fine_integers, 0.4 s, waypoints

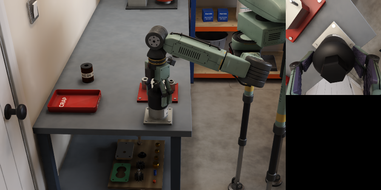R 680 139 95, 0 0 -100, -38 92 0, 87. Base. Camera 1103 1391 916, -24 -82 -52, -95 30 -4
67990,13858,9526,-6080,30784,4,8691,0,0,0

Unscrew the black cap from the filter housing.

68033,13891,9477,7537,30516,27,8694,-18,5,0
